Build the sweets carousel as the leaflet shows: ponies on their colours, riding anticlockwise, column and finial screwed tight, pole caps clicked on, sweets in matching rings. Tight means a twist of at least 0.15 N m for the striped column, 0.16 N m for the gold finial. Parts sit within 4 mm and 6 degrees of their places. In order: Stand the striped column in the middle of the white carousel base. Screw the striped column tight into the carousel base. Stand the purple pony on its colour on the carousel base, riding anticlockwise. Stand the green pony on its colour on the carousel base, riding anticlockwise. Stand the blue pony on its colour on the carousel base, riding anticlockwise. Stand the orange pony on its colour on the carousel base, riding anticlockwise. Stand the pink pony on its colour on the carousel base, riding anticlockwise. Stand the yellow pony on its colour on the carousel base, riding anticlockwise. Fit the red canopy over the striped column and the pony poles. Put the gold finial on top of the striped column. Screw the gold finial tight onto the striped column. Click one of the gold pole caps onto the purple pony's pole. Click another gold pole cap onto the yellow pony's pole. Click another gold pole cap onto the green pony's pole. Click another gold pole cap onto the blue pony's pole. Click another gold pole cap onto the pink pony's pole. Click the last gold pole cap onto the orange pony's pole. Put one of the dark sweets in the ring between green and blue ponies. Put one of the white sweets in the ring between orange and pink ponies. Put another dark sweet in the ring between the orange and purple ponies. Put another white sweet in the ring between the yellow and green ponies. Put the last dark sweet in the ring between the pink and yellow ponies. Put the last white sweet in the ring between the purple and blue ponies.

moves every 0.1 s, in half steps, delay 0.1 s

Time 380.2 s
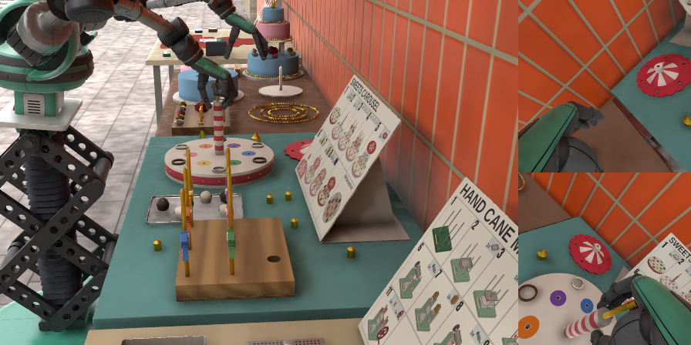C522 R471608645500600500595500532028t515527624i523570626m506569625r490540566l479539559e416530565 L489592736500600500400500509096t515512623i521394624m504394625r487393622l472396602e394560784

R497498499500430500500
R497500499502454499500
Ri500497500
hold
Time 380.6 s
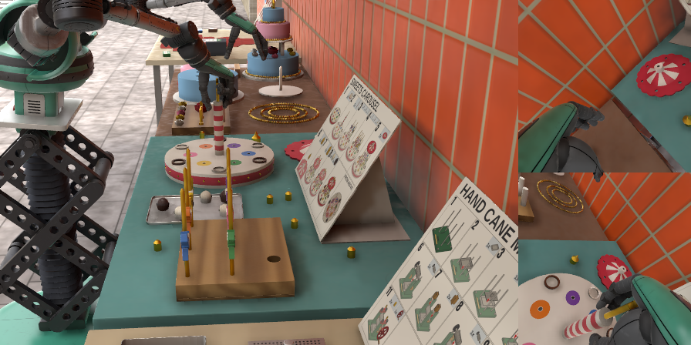C522 R471608645500600500576500565031t515524624i525570626m506570625r490540566l479539560e411533559 L489592736500600500400500509096t515512623i521394624m504394625r487393622l472396602e394560784

Ri499496499m500499500
hold
Rt500505500i499497499m500499500
Ri499498500m500499500
Rt500505500i500499500m500500499
Rt500505500m500500499
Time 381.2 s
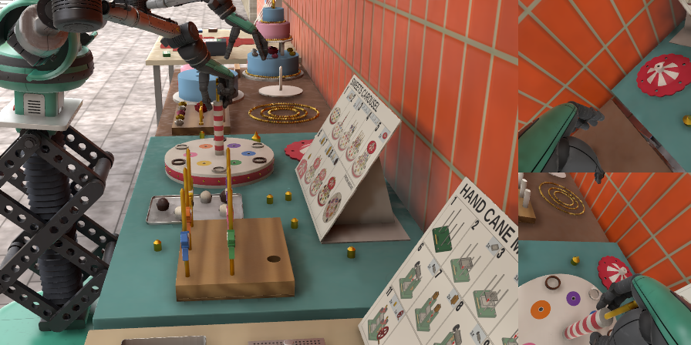C522 R471608645500600500575499566027t515528625i524570626m506570626r490540566l479539560e411534558 L489592736500600500400500509096t515512623i521394624m504394625r487393622l472396602e394560784

Rt500504500m500499500
Rt500504500m500500501
Rt500504500
Rt500504500
Rt500504500
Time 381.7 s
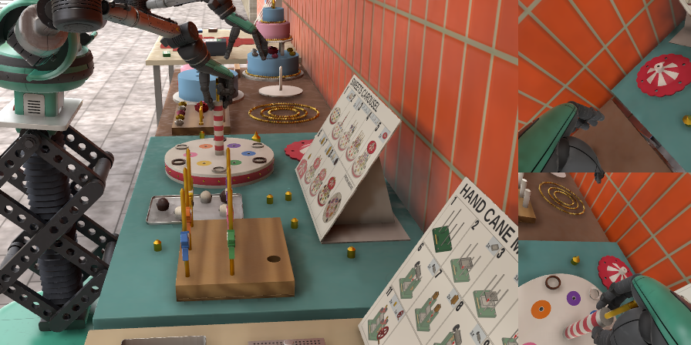C522 R471608645500600500575500566022t515534625i524570626m506571626r490540566l479539560e411534558 L489592736500600500400500509096t515512623i521394624m504394625r487393622l472396602e394560784

Rt500504500
Rt500506498i499495499m500495498
Rt502519492i498488497m500488496r500500497l500500498
Rt504530485i497481494m499482493
Rr500500497l501500497
R498498501t502523490i498486496m500487495r500500497l501501497
Rr500500497
Rr500500497l500500498
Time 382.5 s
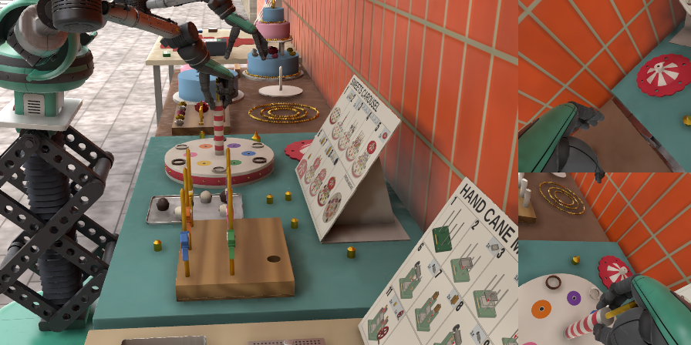C522 R470608645500600500575500566016t515538624i524569625m505569625r490540563l479539557e411534558 L489592736500600500400500509096t515512623i521394624m504394625r487393622l472396602e394560784

Rm500488496r500500497l500500498
Rl500500498
Rr500501497l500501498
hold
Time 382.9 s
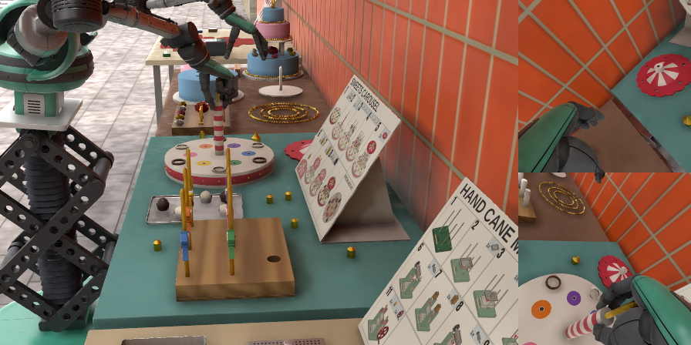C522 R471608645500600500575500566016t515538624i524569625m506569625r490540560l479540554e411534558 L489592736500600500400500509096t515512623i521394624m504394625r487393622l472396602e394560784

hold
R497496499r499501499l500501498
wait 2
Rt503526488i498484496m500486495r500501499
Rt502522490i498486496m500488495
Rt503527487i497483495m500485494r500502499
R498498501500504500500t504530484i497481494m500483493
R498496501500508500500t504532483
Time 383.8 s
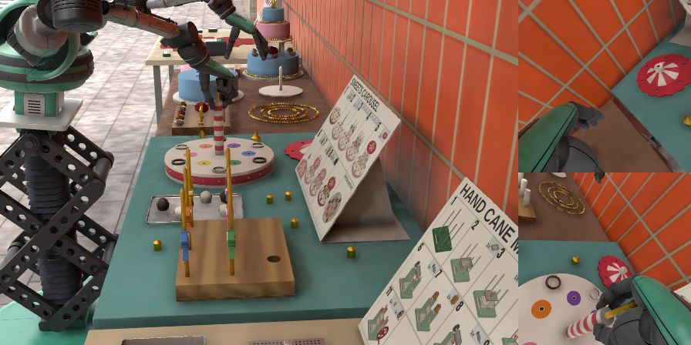C522 R470608645500600500575500566016t515538624i524569625m506570625r490542556l478541551e411534558 L489592736500600500400500509096t515512623i521394624m504394625r487393622l472396602e394560784

R498496501500510500500t504529486i498482495m500484494
R498496501500510500500t503522490i498486496m500488495
R498496501500512500500
R498498501500512500500i497487496
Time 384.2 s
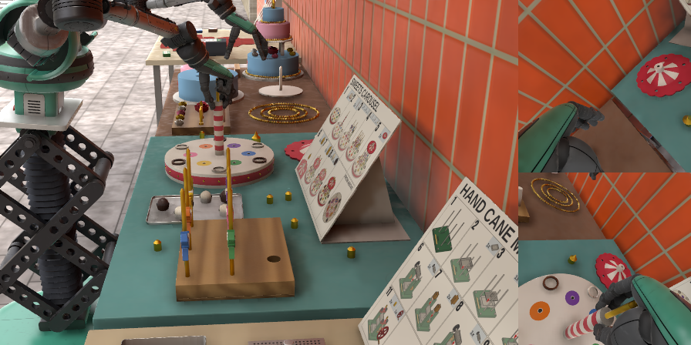C522 R470608645500600500578500562016t515538624i525568625m506569625r490543556l478541551e411533559 L489592736500600500400500509096t515512623i521394624m504394625r487393622l472396602e394560784

R497496499500512500500
R497496499500510500500m499487496
R497496499500512500500t506526488i497485496m499485495
R497496499500512500500t507529486i497484495m499483494
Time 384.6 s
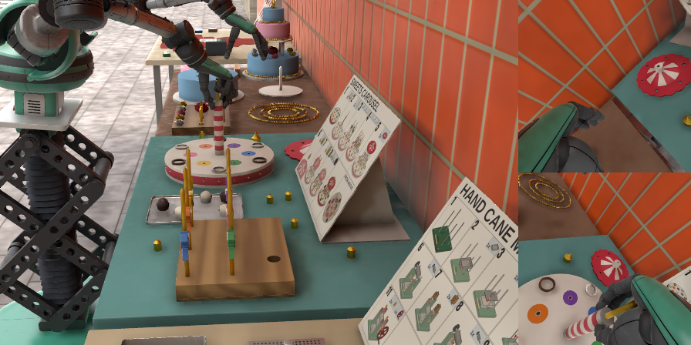C522 R470608645500600501583500555016t513538624i525568625m507570625r490543556l478541551e412533560 L489592736500600500400500509096t515512623i521394624m504394625r487393622l472396602e394560784

Rt508532483i497482494m499482493
R499496498500506500500
R499498498500500500500i496482494
Rt509532484
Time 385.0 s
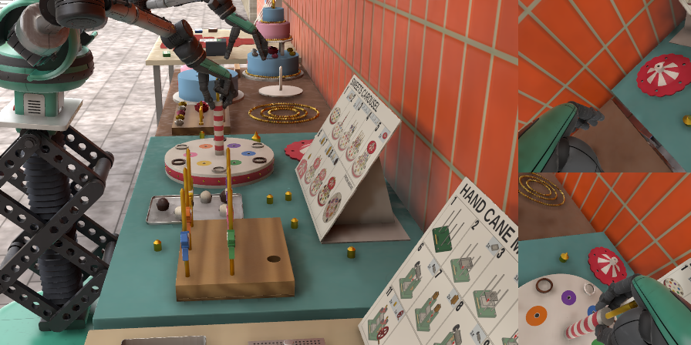C522 R470608645500600501586500550015t513538623i525567625m506570625r490543556l478541551e412532560 L489592736500600500400500509096t515512623i521394624m504394625r487393622l472396602e394560784

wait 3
Rt507522491i498488497m500488496
Rt502505498i499497499m500497499
Rt500499500i500501500m500501500
Rt500499500i500501500m500501500
Rt500498500i500502500m500502500
Rt500498500i499502500m500502500
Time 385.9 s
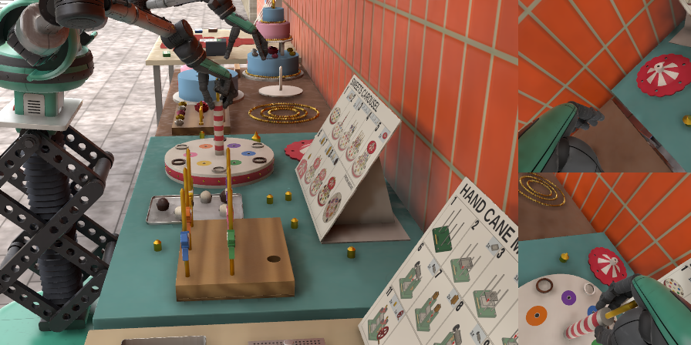C522 R470608645500600501586500551020t512536624i525570626m505572626r490543556l478541551e412532560 L489592736500600500400500509096t515512623i521394624m504394625r487393622l472396602e394560784

Rt501490500i499506500m500506500r500499502l500499501
Rt502488501i499506500m500505500r500498505l501498505
Ri499504500m501502500r500499504l500499504
Ri499499500m501498500r500498506l500499503
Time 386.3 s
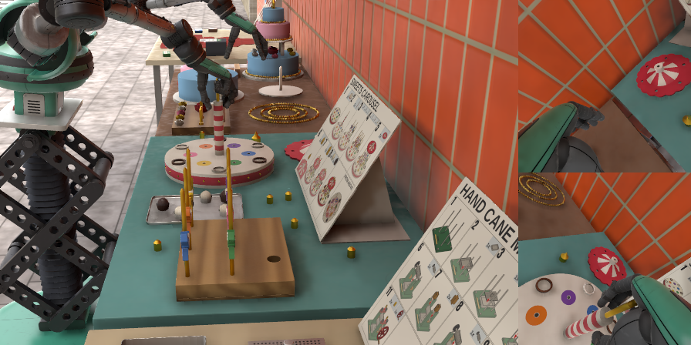C522 R470608645500600501586500551033t513528624i524575626m506577626r490542558l478540552e412532560 L489592736500600500400500509096t515512623i521394624m504394625r487393622l472396602e394560784

R498498501t501497500i500496500m501496500r500499505l500499504
Ri500495500m500495500l501499504
R498490501l501500504
R500468500r500500502
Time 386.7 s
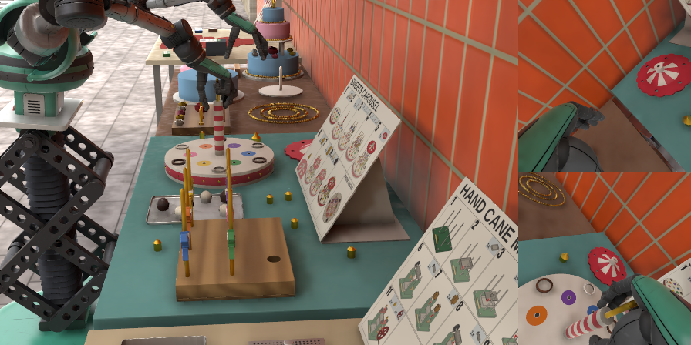C522 R470608645500600501586500551035t515522625i524573626m506573626r490541565l479539558e412532560 L489592736500600500400500509096t515512623i521394624m504394625r487393622l472396602e394560784

R500442500
R498414501m500498499
R498404501
R498420501
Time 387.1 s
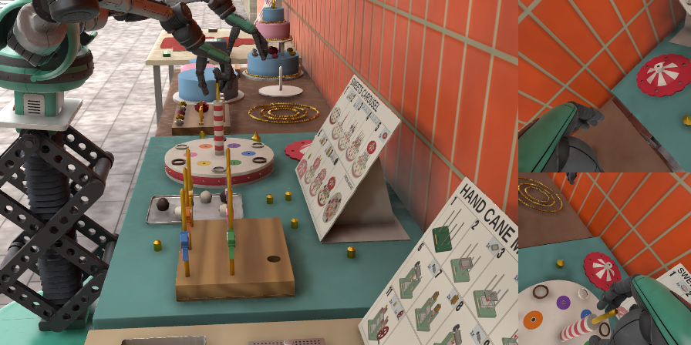C522 R470595645500600501586499551034t515522624i524571626m506571625r490541566l479539560e409529559 L489592736500600500400500509096t515512623i521394624m504394625r487393622l472396602e394560784

R498448501
R500476500
hold
hold
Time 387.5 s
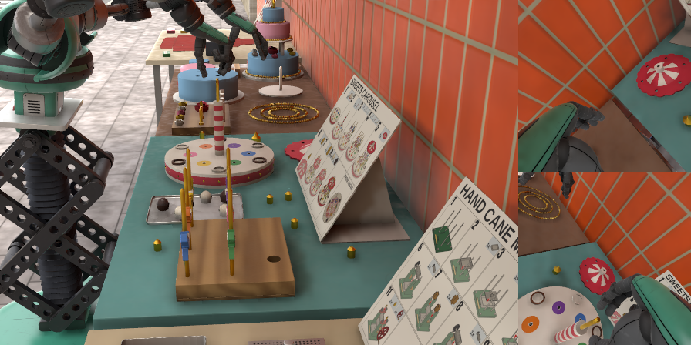C522 R470586645500600501586500551034t515522624i524571626m506571625r490541566l479539560e406526559 L489592736500600500400500509096t515512623i521394624m504394625r487393622l472396602e394560784

hold
hold
hold
R500502500
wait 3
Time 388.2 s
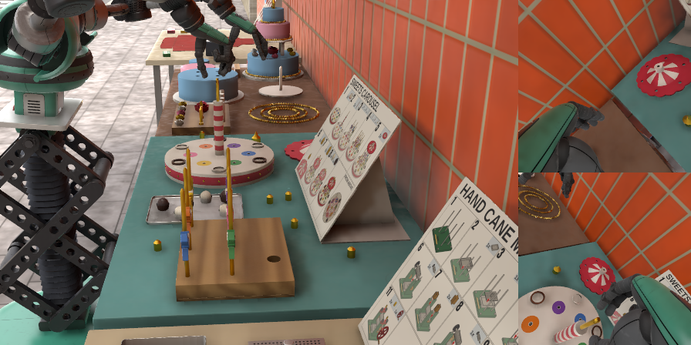C522 R470586645500600501586500551034t515522624i524571626m506571625r490541566l479539560e406526559 L489592736500600500400500509096t515512623i521394624m504394625r487393622l472396602e394560784

R501498497
R510492487499502498500
R525478463498506494500
R544460431495512489500
R559440394493520483500
